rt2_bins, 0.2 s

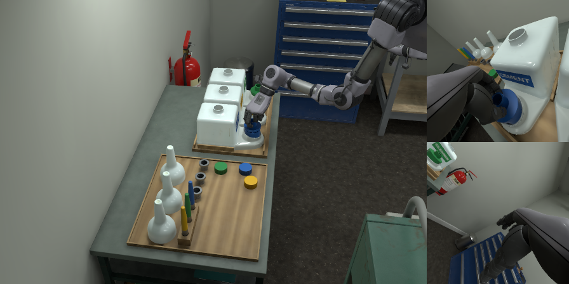R 309 -300 235, 56 -32 -77, 83 26 49, 96, tips 15 -12 123, 26 105 124, 5 106 125, -16 106 122, -40 102 103. L 439 431 127, 3 0 -100, 9 -100 0, 24, tips 14 -26 124, 22 -66 125, 5 -64 125, -12 -43 56, -28 -40 50. Base. Camera -584 1511 1234, 59 -50 -63, -65 -76 -1

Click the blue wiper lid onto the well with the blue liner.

0 128 128 128 128 128 128 0 128 128 128 128 128 128 128 128 128 128 128 128 128 128 128 128 128 122 128 128 128 230 128 128 128 128 128 128 128 128 128 128 128 128 128 128 128 128 128 128
